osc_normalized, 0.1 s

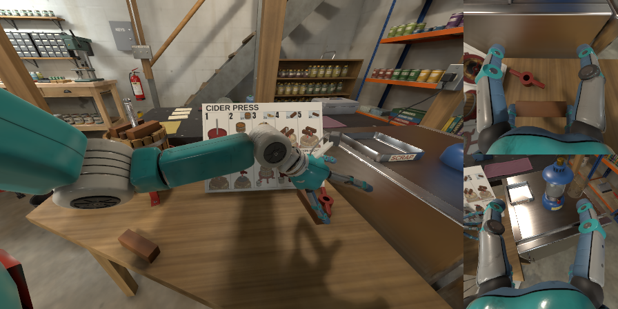R 484 -365 1106, 77 28 -57, -13 -80 -58, 126, tips 0 -72 123, 73 0 123, 0 89 114, -89 0 114. L 525 5 839, 52 -61 -59, -28 -78 56, 126, tips 0 73 123, 73 0 123, 0 -77 120, -79 0 120. Base. Head 33 30. Camera 152 49 1098, 72 47 -50, 55 -84 0

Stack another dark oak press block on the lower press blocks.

[0.007, 0.000, -0.003, 0.000, 0.000, 0.000, -1.00, 0.000, 0.000, 0.000, 0.000, 0.000, 0.000, 0.000, 0.000, 0.000, 0.000, 0.000, 0.000, 0.005, 0.000, -0.003, 0.000, 0.000, 0.000, -0.93, 0.000, 0.000, 0.000, 0.000, 0.000, 0.000, 0.000, 0.000, 0.000, 0.000, 0.000, 0.000, -0.010, -0.002, 0.007, 0.000, 0.000]
